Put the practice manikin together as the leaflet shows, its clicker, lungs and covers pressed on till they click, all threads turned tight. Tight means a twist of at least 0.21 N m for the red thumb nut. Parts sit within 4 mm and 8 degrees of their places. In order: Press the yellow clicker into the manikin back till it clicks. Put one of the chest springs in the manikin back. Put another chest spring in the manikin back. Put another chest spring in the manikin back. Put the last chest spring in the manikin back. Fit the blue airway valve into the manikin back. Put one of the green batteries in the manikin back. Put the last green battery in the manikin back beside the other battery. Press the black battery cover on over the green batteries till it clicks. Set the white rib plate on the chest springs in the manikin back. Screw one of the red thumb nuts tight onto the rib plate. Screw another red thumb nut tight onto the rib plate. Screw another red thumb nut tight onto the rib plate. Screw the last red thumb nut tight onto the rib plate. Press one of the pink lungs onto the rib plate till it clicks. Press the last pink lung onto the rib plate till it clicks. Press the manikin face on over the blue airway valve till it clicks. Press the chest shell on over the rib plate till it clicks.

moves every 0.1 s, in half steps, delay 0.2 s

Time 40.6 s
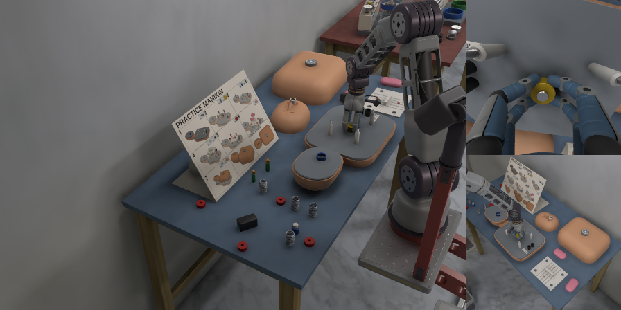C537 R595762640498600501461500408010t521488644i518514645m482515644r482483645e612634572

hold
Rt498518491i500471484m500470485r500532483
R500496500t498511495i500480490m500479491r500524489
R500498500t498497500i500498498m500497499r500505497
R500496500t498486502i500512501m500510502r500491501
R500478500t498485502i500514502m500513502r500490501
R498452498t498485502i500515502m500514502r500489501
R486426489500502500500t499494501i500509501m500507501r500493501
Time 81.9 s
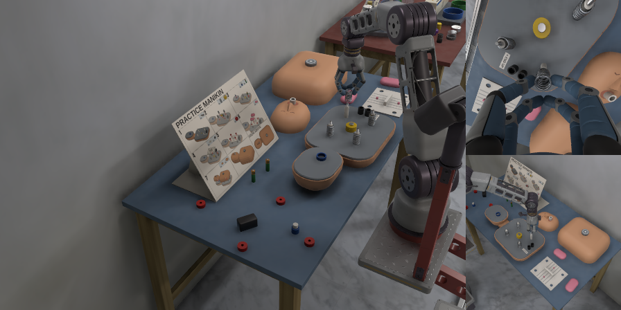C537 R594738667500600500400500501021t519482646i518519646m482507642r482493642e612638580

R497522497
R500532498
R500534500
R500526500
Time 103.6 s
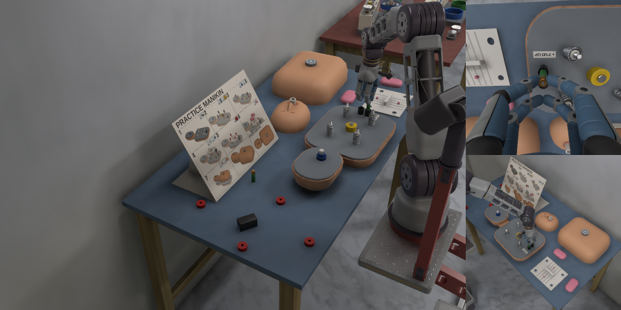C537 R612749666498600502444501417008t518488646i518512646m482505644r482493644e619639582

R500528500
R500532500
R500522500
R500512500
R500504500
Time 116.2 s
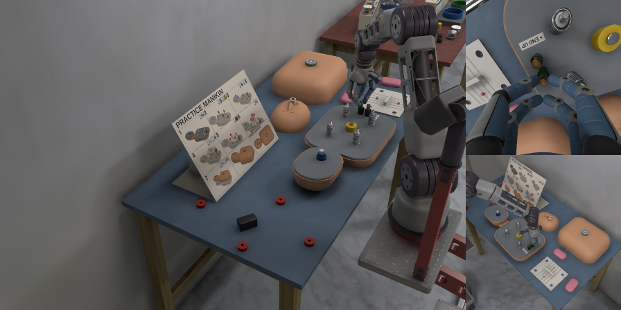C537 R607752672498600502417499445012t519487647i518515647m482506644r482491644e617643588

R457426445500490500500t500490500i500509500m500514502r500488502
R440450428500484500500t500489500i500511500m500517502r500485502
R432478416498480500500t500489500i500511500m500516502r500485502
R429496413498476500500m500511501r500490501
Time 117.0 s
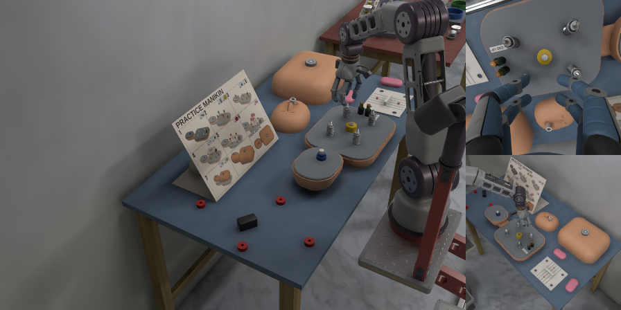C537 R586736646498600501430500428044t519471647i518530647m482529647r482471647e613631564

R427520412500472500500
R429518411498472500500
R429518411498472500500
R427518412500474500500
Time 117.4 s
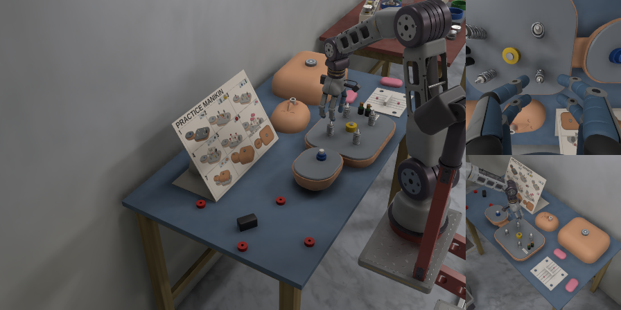C537 R571739628499600502446501416044t519470647i518530647m482530646r482470647e610628555

R427518412500474500500
R427520412498472500500
R429518413498472502500
R427518412498472502500
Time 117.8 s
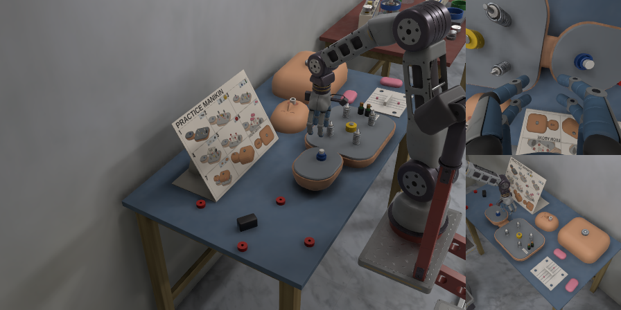C537 R557743610499600502463501407044t519470647i518530647m482530646r482470647e607627548

R429518413500472500500
R427520412500472500500
R427518412498472502500
R427518412498474502500
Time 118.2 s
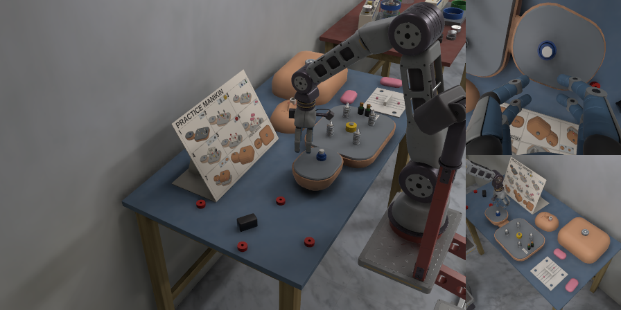C537 R542747592500600502482502402044t519470647i518530647m482530646r482470647e603627544

R427518412498474500500
R427518412500472500500
R427518412498472500500
R429518413498472502500
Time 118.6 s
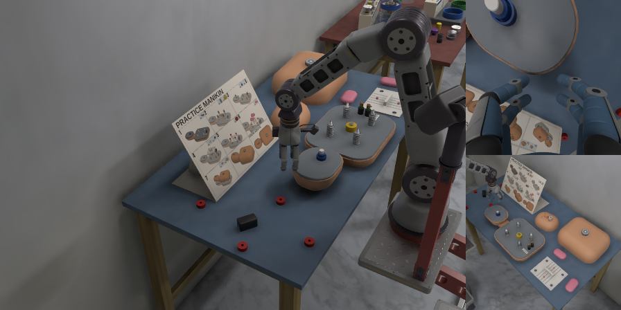C537 R527751573500600501501501400044t519470647i518530647m482530646r482470647e596628541

R427518412498472502500
R427518412500474500500
R427520412500476500500
R429520415498478500500
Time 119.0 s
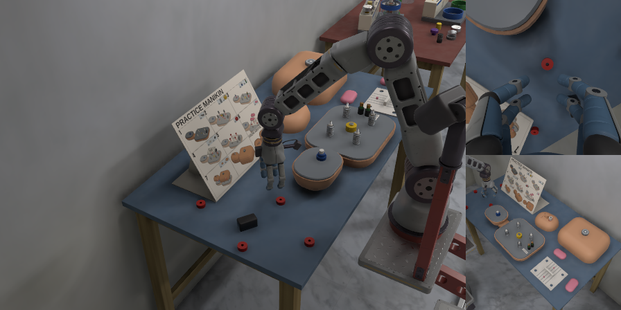C537 R512755555500600501521501402044t519470647i518530647m482530646r482470647e586631537

R430524417498482502500
R435526422498488502500
R453526443
R471524465
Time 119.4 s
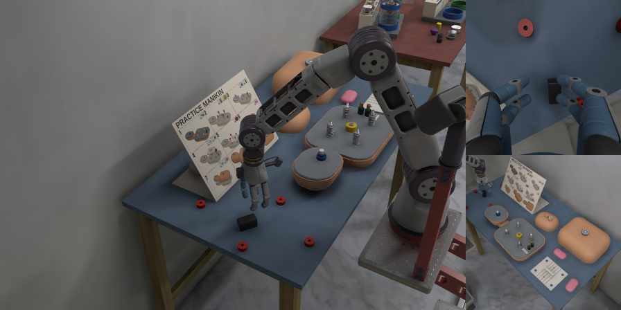C537 R498759538500600500534500406044t519470647i518530647m482530646r482470647e574636532

R485516484
hold
hold
hold
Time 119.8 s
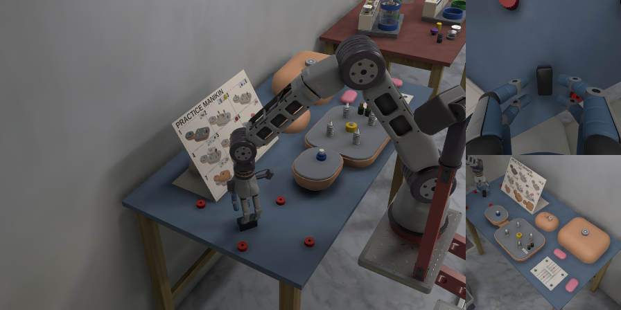C537 R492763531500600500536500407044t519470647i518530647m482530646r482470647e566640529

hold
R505516497500498500500
R507532497
R507538497
R502530500
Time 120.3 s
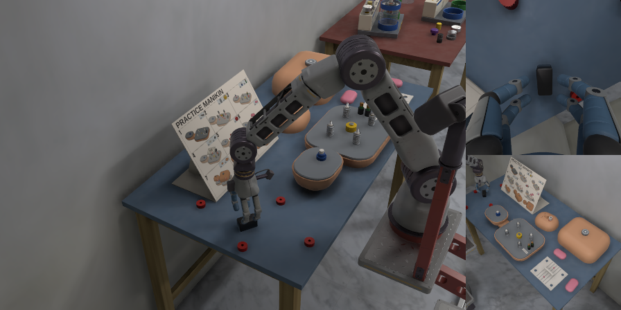C537 R493764531500600500536500407044t519470647i518530647m482530646r482470647e566640529

R500518500
R500508500
hold
hold
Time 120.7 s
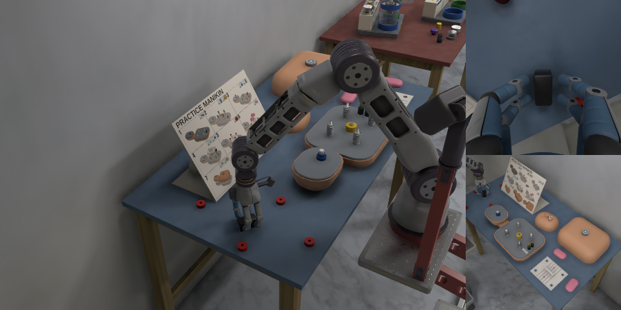C537 R493771531500600500536500407044t519470647i518530647m482530646r482470647e563642529

hold
R500502500t500504500i500496500m500497501r500504500
Rt500508500i500492500m500493501r500508500
R500504500t500511500i500489500m500490500r500511500
Rt500506500i500489500m500488500r500507500
Rt500506500i500494500m500494500r500506500
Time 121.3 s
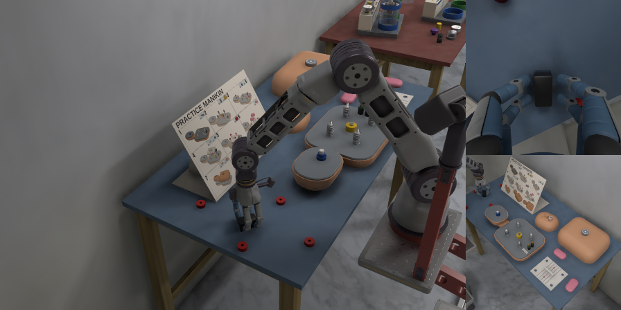C537 R493771531500600500536500407037t519474647i518527647m482528647r482473647e563642529

Rt500507498i500491497m500492497r500509497
Rt500519492i500475488m500476489r500527488
Rt500529485i500460477m500461478r500540477
Rt500532483i500456474m500458475r500543474
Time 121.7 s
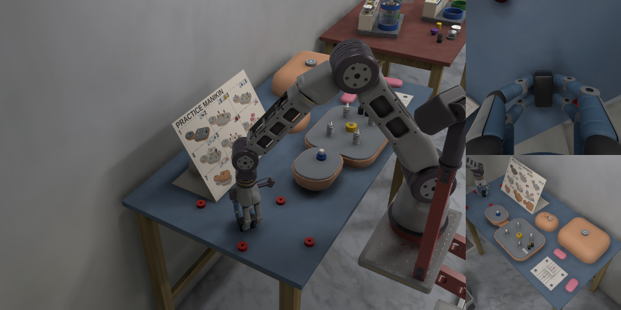C537 R493771531500600500536500407027t519479648i518522648m482522648r482479648e563642529

R500498500m500458475
R500490500t500530484
R500478500
R500458500
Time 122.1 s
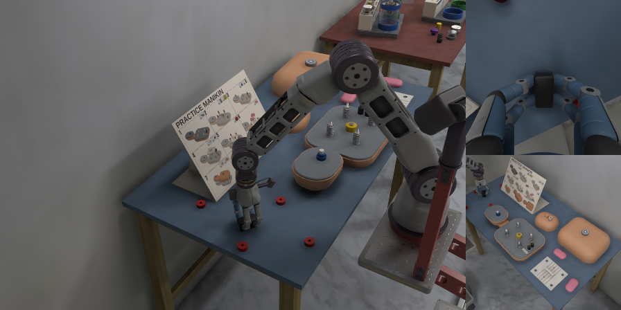C537 R494771531500600500536500407024t519481646i518521647m482521646r482481646e563642529

R503438503
R513416513
R525404528500502500500
R541412548500508500500
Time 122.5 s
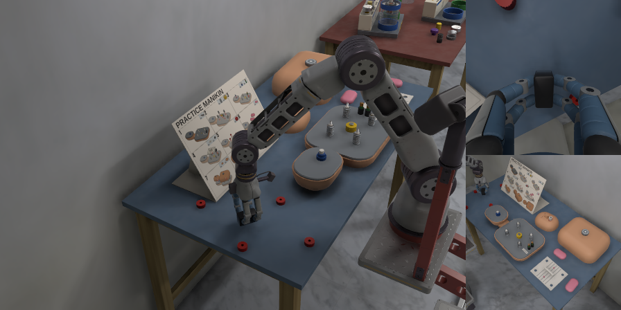C537 R494763531500600500536500407024t519481646i518521647m482521646r482481646e567639528

R555432565500512498500
R569454577500516498500
R574468582500518500500
R577482587502518500500
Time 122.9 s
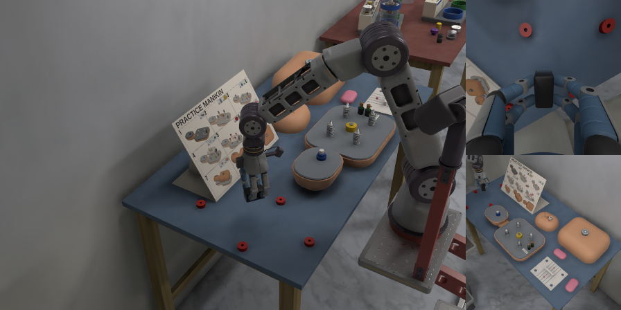C537 R501746540500600500532500405024t519481646i518521647m482521646r482481646e582632531

R577490587502520498500
R577494587500520498500
R577494587500520498500
R577494588500520498500
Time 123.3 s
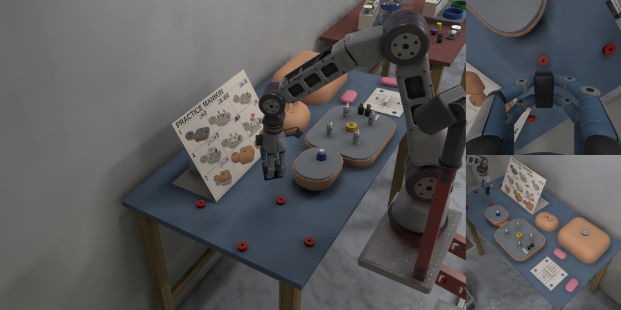C537 R517741557499600500520500402024t519481646i518521647m482521646r482481646e595628535

R577494587502520498500
R577494587502520500500
R575492586502520500500
R575494586500520498500
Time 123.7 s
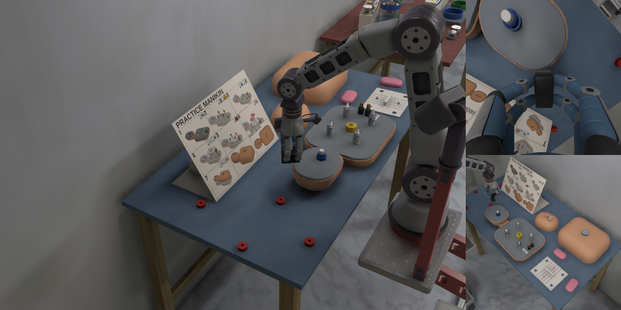C537 R532740575500600500505500400024t519481646i518521647m482521646r482481646e604626537

R577492587500520498500
R577492588500520498500
R577492588502520498500i500456474r500541476
R575494586502520498500
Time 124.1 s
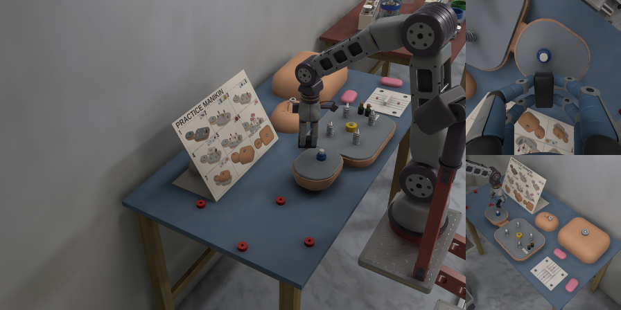C537 R548739593499600499491499400024t519481646i518521647m482521646r482481646e609625539

R577492587500520498500
R575494588500520498500
R575494588502520498500
R575494586502520498500
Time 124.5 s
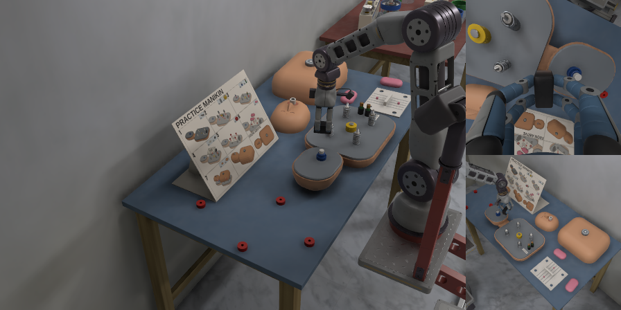C537 R564737610500600500477499403024t519481646i518521647m482521646r482481646e611625544

R577492587500520500500
R577492587500520500500
R577492588500520498500
R575494588500520498500
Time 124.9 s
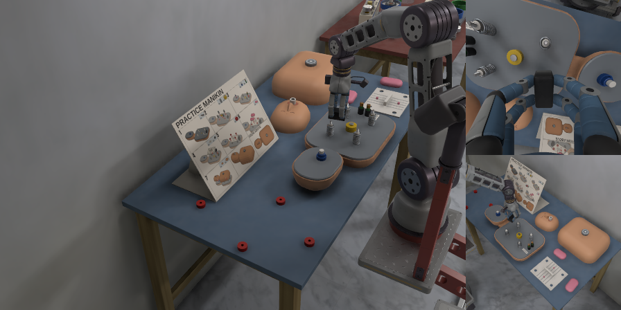C537 R579736628499600500464499407024t519481646i518521647m482521646r482481646e613627552

R575496588502520498500
R577500587502518498500
R575506586502516498500
R570522581500512500500
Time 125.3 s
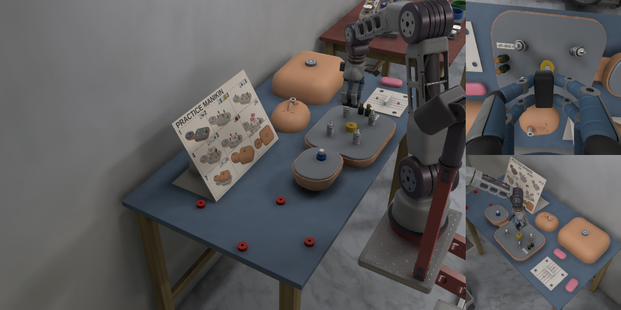C537 R595735646500600500451499413024t519481646i518521647m482521646r482481646e615630563

R561536569500508500500
R541542546
R520538523502502498500
R505524507
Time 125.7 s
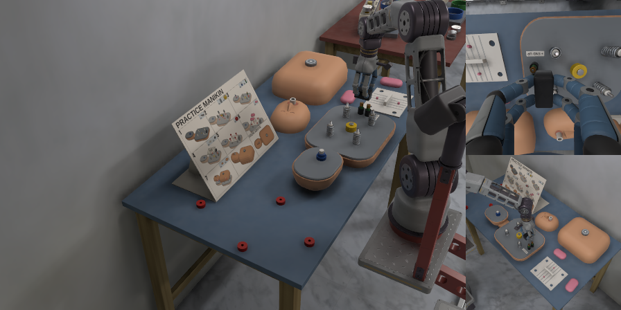C537 R610739663499600499443499418024t519481646i518521647m482521646r482481646e618636577

R502512502
hold
hold
hold
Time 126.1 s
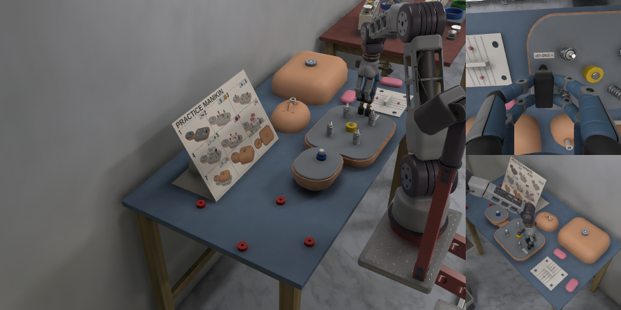C537 R612744666500600500442500418024t519481646i518521647m482521646r482481646e619638581

R502502500498500500500
R504508499496498501500
R504522499
R502532500
R498536500
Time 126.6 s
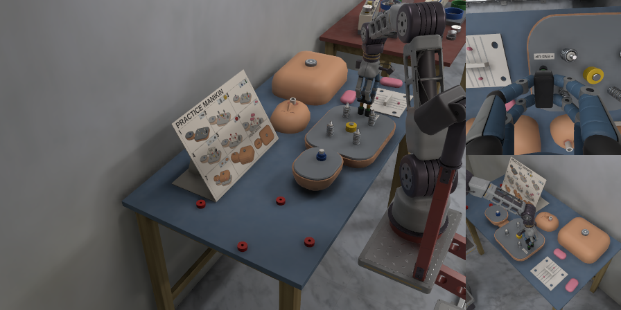C537 R613745666500600499443499418024t519481646i518521647m482521646r482481646e619638581

R500530500
R500522500
R500518502
hold
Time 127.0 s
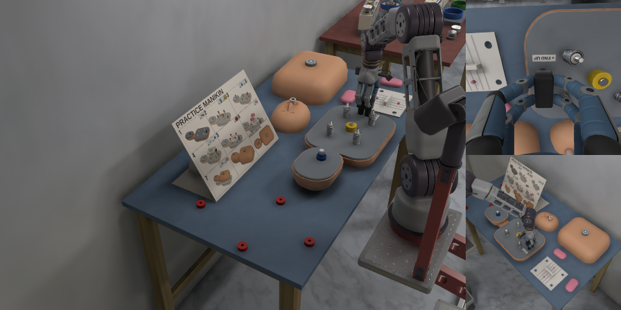C537 R613752666500600498443498418024t519481646i518521647m482521646r482481646e619640584

hold
R500500498
hold
R500502500
R500510500
R500518500
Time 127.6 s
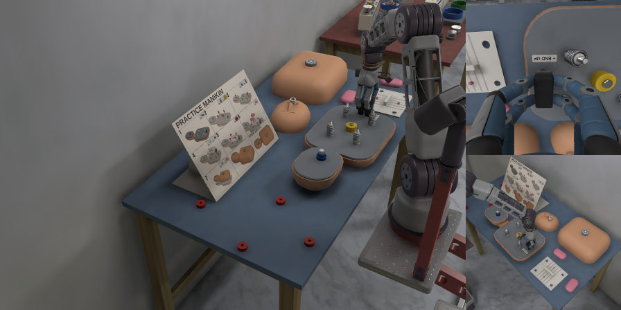C537 R613754666500600499443499418024t519481646i518521647m482520646r482481646e619641585

R500526500
R500532498
R500532498
hold
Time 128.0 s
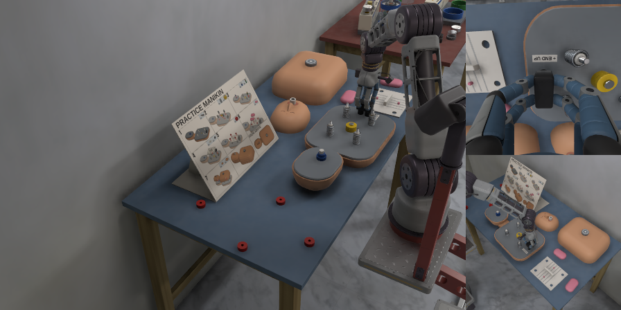C537 R613754666500600499443499418023t519482646i518521646m482521646r482481646e619641586

hold
R498522498
R498514500
R500506500
R500498500
R500496500
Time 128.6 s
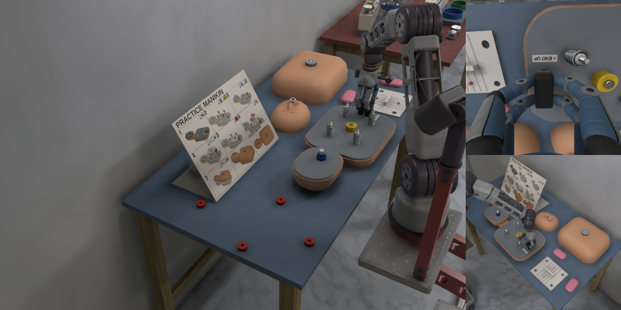C537 R613754666500600499443499418023t519482646i518521646m482520646r482481646e619641586

R500494500
hold
R500494500
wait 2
Rt500516493i500476490m500477490r500523490
R500496500t500500499i500499500m500499500r500501500
R500498500t500499500i500501500m500501500r500499500
R500496500
R500480500t500500499
R503458503500502500500t500500499i500500499m500500499r500500499
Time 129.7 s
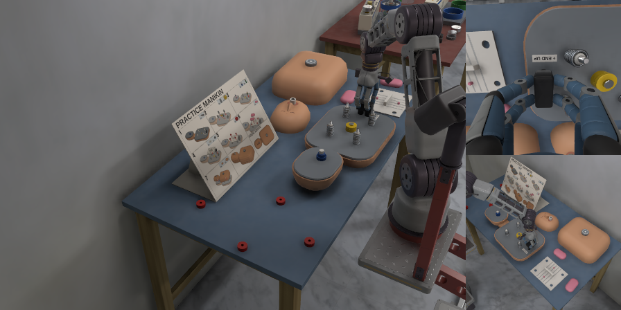C537 R613754666500600499443499418028t519479646i518523647m482522647r482479646e619641585

R515442516500514500500t500496500i500503500m500503500r500497500
R532442534500530500500i500504500r500495500
R543466548500548500500t500496501i500503500
R548494553500560498500
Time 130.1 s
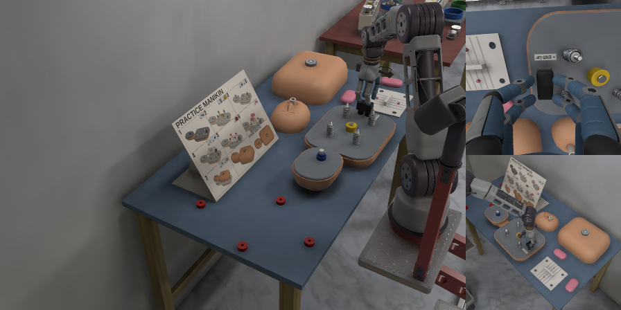C537 R614747667500600499440499420029t519478645i518523646m482523646r482478646e620640583

R549516556500566498500m500501500
R549522556502566500500t500499500
R550528554502566500500
R548532551500566498500
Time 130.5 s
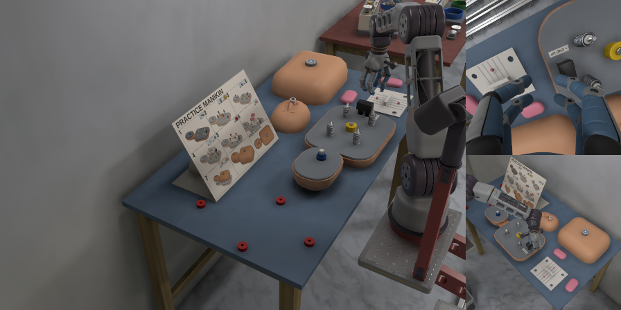C537 R623743677500600499414499448036t519475646i518526647m482526647r482474646e623644590

R546536551500568498500
R546536553502568500500
R548536551502566500500
R546538551502564500500
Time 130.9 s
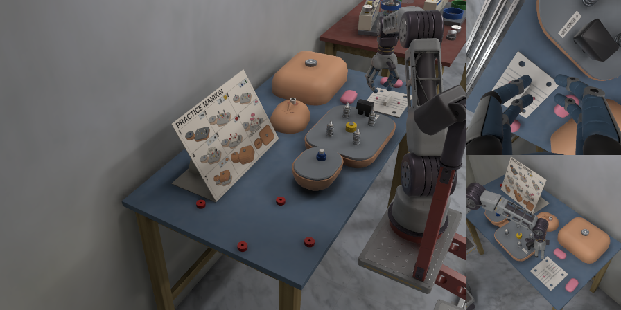C537 R633750688500600499400500493036t519474646i518526646m482526647r482474646e628652600

R546540551502564498500
R543540548502558498500
R533538538502540500500
R523532526502520500500
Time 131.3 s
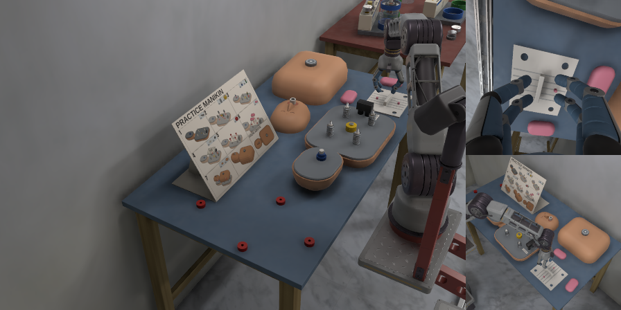C537 R642757699500600500408500538037t519474646i518526646m482526647r482474646e632663609

R510520512
R503508505
hold
hold
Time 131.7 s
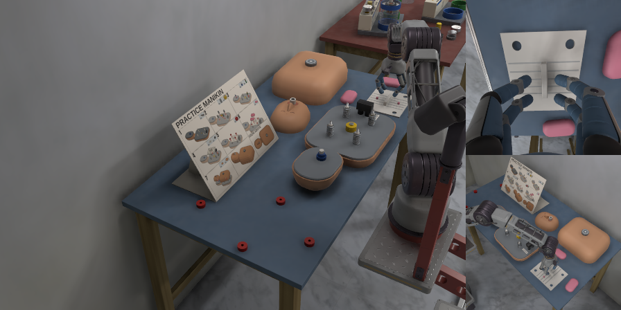C537 R648764704500600500417500555037t519474646i518526646m482526647r482474646e635671615

hold
R498520500
R496538501
R496546501
R498534502
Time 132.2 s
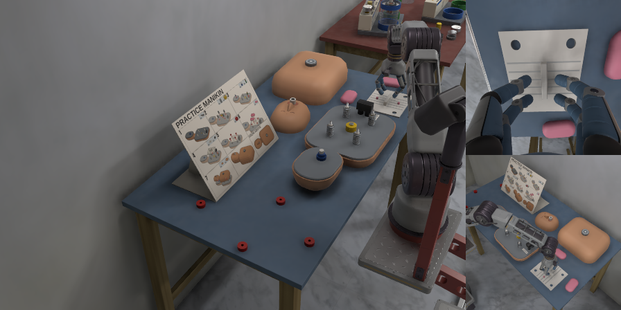C537 R647767704500600500416500555037t519474646i518526646m482526647r482474646e635671615

R500518500
hold
R500500500
hold
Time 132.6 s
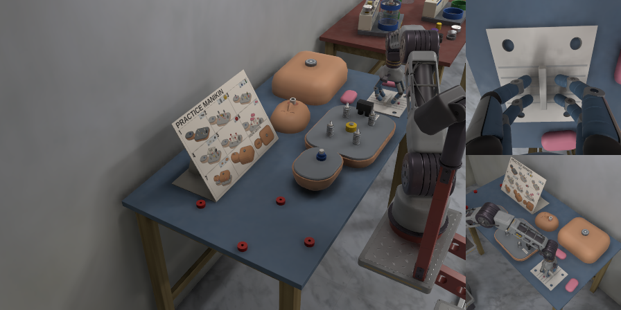C537 R647772705500600500416500555037t519474646i518526646m482526647r482474646e635674617

hold
R500502500t500503500i500497500m500497500r500503500
R500504500t500504500i500495500m500495500r500504500
Rt500504500
Rt500504500i500495500m500495500r500504500
Rt500504500i500495500m500495500r500504500
Rt500504500i500495500m500495500r500504500
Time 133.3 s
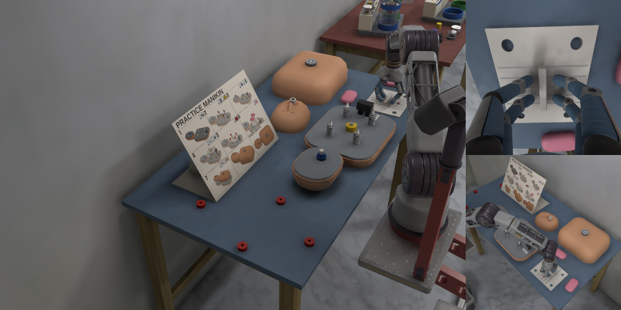C537 R647773705500600500416500555029t519477646i518523646m482522647r482477646e635674617

Rt500504500i500495500m500495500r500504500
Rt500504500i500495500m500495500r500504500
Rt500504500i500495500m500495500r500504500
Rt500504500i500495500m500495500r500504500
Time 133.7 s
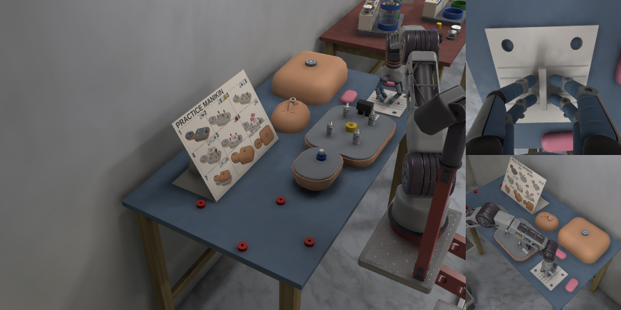C537 R647773705500600500416500555019t519482646i518517646m482517647r482481646e635674617

Rt500504500i500495500m500495500r500504500
Rt500504500i500495500m500495500r500504500
Rt500499500i500500499m500500499r500504500
Rt500505498i500492497m500492497r500506498
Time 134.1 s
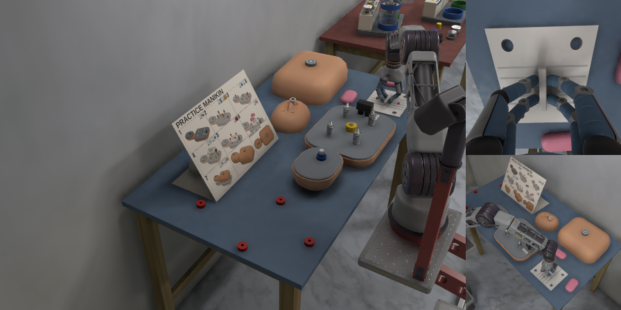C537 R647773705500600500416500555010t519486646i518512647m482512647r482486646e635674617

R500494500t500517492i500475487m500475487r500522489
R500482500t500527485i500462476m500462476r500536477
R500458500t500530482i500459471m500459471r500540472
R498438498i500460472m500461472
R492416488r500539473
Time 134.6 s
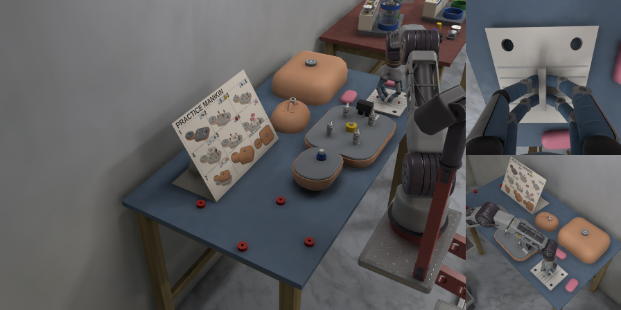C537 R647771705500600500416500555006t519488646i518510646m482509646r482488646e635673616

R482406478
R466408458498502500500
R452422440
R441442426
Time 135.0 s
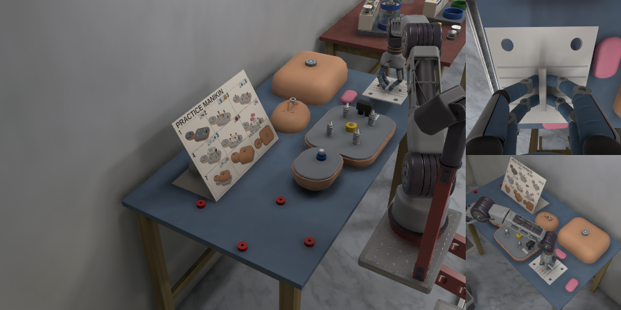C537 R645754702500600501416500555005t519489646i518510646m482509646r482488645e634666611

R434458420
R431472415500502500500
R429478413
R429484413
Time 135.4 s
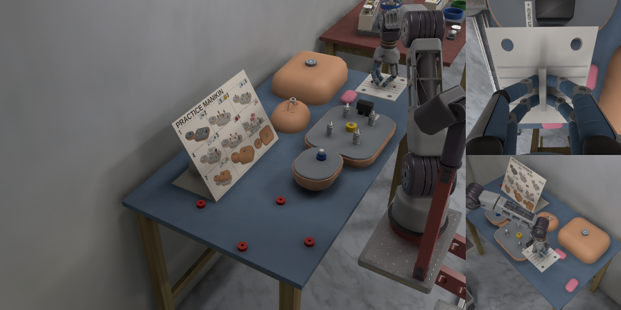C537 R632743687500600500417500556005t519489646i518510646m482509646r482488645e628651598

R429486413
R429486413
R429486413500502502500
R429488415
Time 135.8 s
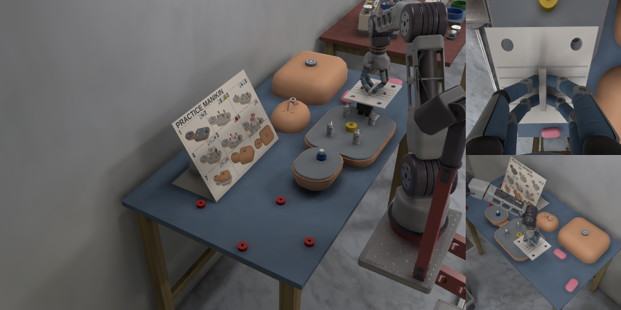C537 R618739669501600500417500556005t519489646i518510646m482509646r482488645e622639583

R431488413
R432492418
R439496423
R453506443
